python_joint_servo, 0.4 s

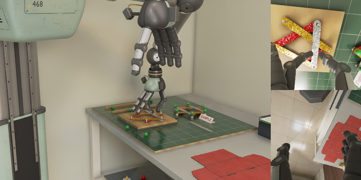R joints 120 11 -113 97 -69 27 85, 513 -20 357, 0 0 -100, 0 100 0, 126, tips 0 -75 145, 23 74 147, 0 74 147, -23 74 147. L joints 84 22 133 119 55 -24 20, 176 505 56, 0 1 -100, 42 91 1, 12, tips 0 16 145, 23 -98 134, 0 -14 147, -23 -99 132. Torso joints 880. Base. Camera 948 -688 487, -58 78 -24, 81 59 0
right.servo_j([2.087, 0.191, -1.979, 1.688, -1.212, 0.467, 1.478])
right.gripper.move(0.126)
right.move_thumb(0.000, -0.075, 0.145)
right.move_index(0.023, 0.074, 0.147)
right.move_middle(0.000, 0.074, 0.147)
right.move_ring(-0.023, 0.074, 0.147)
left.servo_j([1.470, 0.378, 2.322, 2.070, 0.956, -0.415, 0.357])
left.gripper.move(0.012)
left.move_thumb(0.000, 0.016, 0.145)
left.move_index(0.023, -0.098, 0.134)
left.move_middle(0.000, -0.014, 0.147)
left.move_ring(-0.023, -0.099, 0.132)
torso.move(0.880)
base.move(0.000, 0.000, 0.000)

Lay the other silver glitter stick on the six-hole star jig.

left.servo_j([1.563, 0.271, 2.279, 1.969, 0.901, -0.270, 0.559])
left.move_thumb(0.000, 0.015, 0.145)
left.move_index(0.023, -0.103, 0.129)
left.move_ring(-0.023, -0.101, 0.130)
